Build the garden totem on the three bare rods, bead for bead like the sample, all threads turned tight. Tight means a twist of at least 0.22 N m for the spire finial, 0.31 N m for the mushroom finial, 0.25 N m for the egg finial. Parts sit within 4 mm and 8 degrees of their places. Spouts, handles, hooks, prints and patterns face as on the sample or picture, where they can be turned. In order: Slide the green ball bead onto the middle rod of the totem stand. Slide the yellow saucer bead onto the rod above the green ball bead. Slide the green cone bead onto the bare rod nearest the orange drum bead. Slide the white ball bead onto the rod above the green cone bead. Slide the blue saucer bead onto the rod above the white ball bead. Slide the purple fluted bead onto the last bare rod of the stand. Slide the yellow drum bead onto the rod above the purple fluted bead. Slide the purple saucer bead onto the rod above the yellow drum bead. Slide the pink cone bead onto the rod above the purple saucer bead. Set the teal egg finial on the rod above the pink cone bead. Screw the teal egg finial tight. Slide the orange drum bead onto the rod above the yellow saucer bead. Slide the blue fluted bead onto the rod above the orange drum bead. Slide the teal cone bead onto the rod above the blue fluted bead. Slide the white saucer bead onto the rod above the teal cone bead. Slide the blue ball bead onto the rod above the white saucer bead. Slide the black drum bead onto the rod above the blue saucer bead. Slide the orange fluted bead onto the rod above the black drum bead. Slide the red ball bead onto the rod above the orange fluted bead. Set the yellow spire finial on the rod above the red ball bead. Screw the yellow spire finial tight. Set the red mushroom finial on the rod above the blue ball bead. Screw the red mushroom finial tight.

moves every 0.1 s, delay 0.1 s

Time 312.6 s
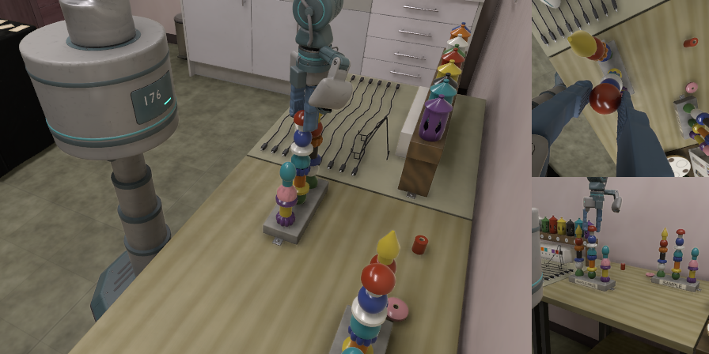C538 R526616441501600501533500405044e473477465

R494500499500534501510
R496500499500520501509
hold
hold
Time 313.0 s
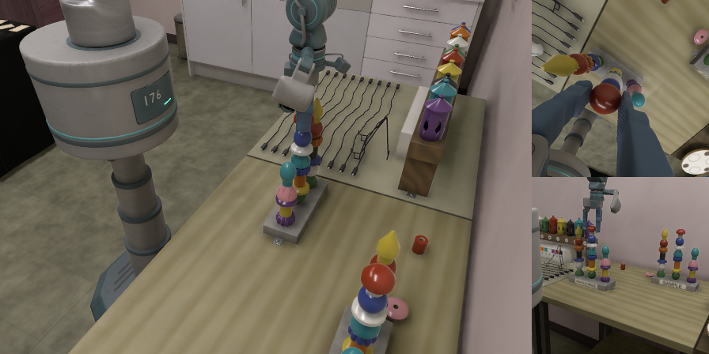C538 R523616441500600500483500401046e472476465

hold
hold
hold
hold
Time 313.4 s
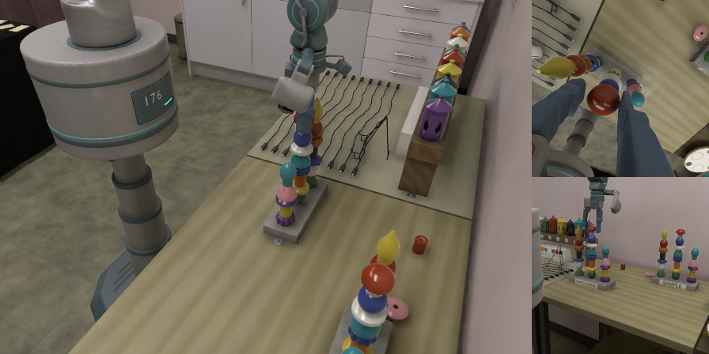C538 R523617440500600500481500402054e472476465

hold
R502499499500488499500
R505499499500473499500
R508499500500460500500
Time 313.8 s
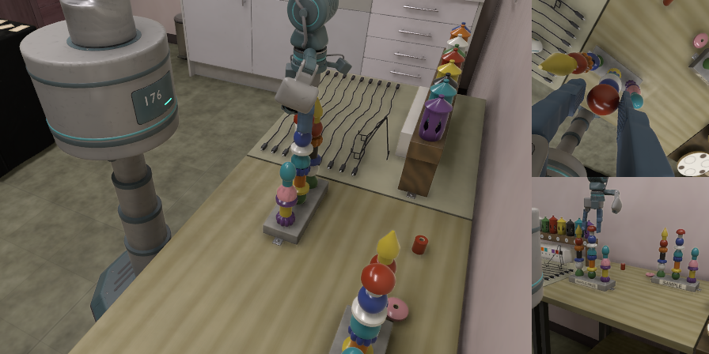C538 R524617440500600500494500400054e472476465

R510499503499451500500
R510499505499447500500
R508499508500446500500
R507499509500446500500
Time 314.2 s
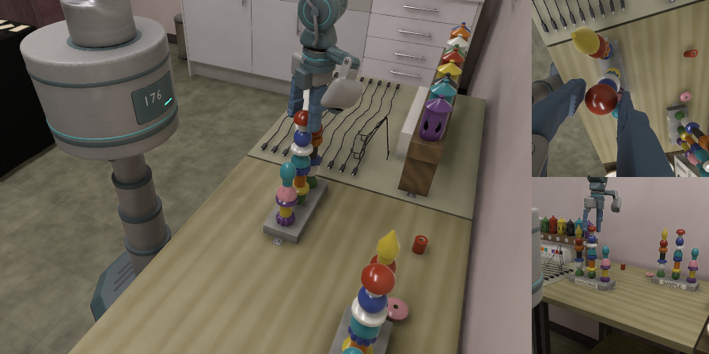C538 R528617441500600500562500422054e474477466

R506498511500446499500
R503499512500446500500
R500499513500445500500
R498499513501445500500
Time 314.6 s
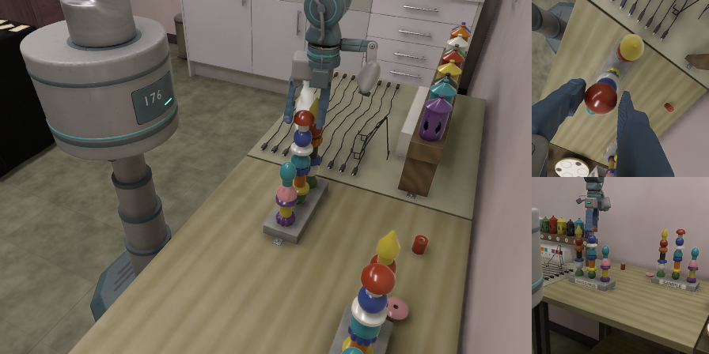C538 R531617446500600499600500492054e475478468

R496498511501446500500
R493499510500446500500
R490499510500446500500
R489498508500446500500
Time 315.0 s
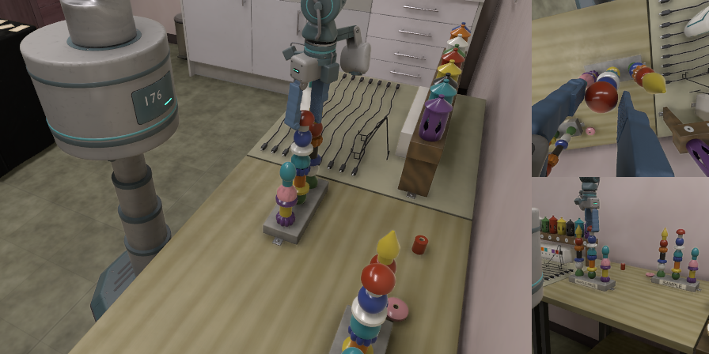C538 R529617451500600499574500567054e475477471

R488498506501446500500
R487499503501446500500
R486499501500446500500
R487498499500446500500
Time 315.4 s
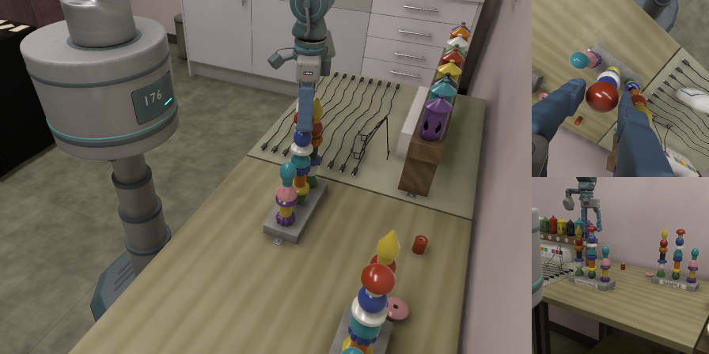C538 R524617453500600500502500600054e473474472

R488498496500446500500
R488499494500446500500
R489499492500446500500
R491499489500445500500
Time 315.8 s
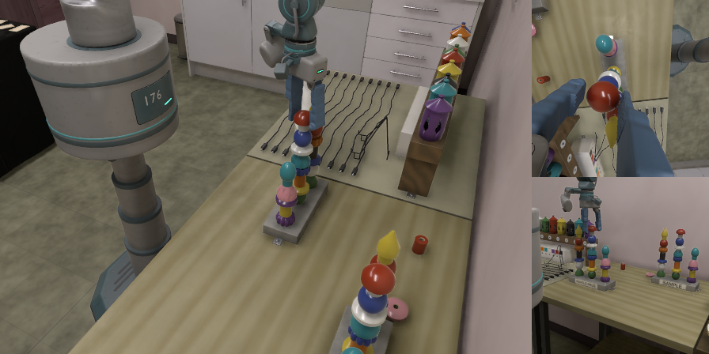C538 R520617451501600500429500570054e471472471

R494499488499445500500
R497499488499446500500
R499499489499446501500
R501499489500446501500
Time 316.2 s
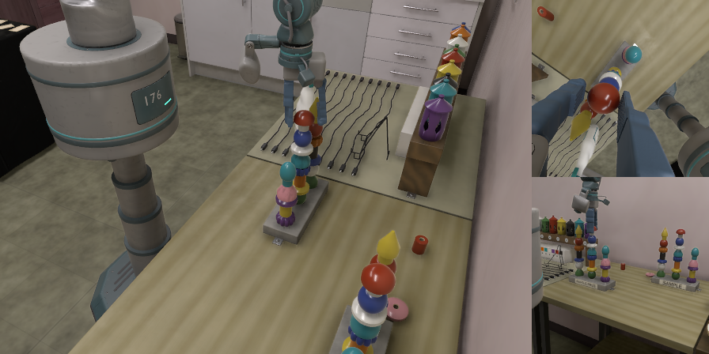C538 R518617446500600500400500496054e470472468

R504499489500447500500
R504499491500455499500
R504499495499465499460
R503498498499480500460
